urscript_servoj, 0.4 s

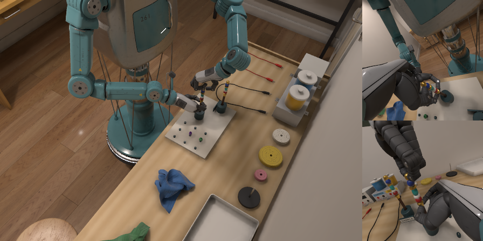R joints 10 28 -44 103 4 -23 93, 441 -27 107, 19 84 -50, 98 -22 0, 1, tips 18 34 106, 19 55 108, 6 45 62. L joints 80 1 -88 52 114 -84 -93, 439 -36 189, 1 1 -100, 77 63 1, 8, tips 18 -31 106, 18 -63 108, 7 -43 73. Torso joints 400. Base. Camera 891 -759 1133, -36 47 -81, 75 66 5
servoj([0.1819, 0.4859, -0.7710, 1.7957, 0.0768, -0.4005, 1.6181]) # right
rq_move(253) # right
set_thumb([0.018, 0.034, 0.106]) # right
set_index([0.019, 0.055, 0.108]) # right
set_middle([0.006, 0.045, 0.062]) # right
servoj([1.3881, 0.0135, -1.5394, 0.9099, 1.9966, -1.4580, -1.6264]) # left
rq_move(234) # left
set_thumb([0.018, -0.031, 0.106]) # left
set_index([0.018, -0.063, 0.108]) # left
set_middle([0.007, -0.043, 0.073]) # left
set_torso([0.400])
set_base([0.000, 0.000, 0.0000])

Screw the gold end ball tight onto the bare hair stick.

servoj([0.1821, 0.4851, -0.7716, 1.7922, 0.0769, -0.3988, 1.6182]) # right
rq_move(254) # right
set_thumb([0.019, 0.041, 0.103]) # right
set_index([0.021, 0.048, 0.104]) # right
servoj([1.4089, 0.3234, -1.6322, 1.4669, 1.7431, -0.8682, -0.6412]) # left
set_thumb([0.017, -0.031, 0.106]) # left
set_index([0.017, -0.063, 0.108]) # left
set_torso([0.401])
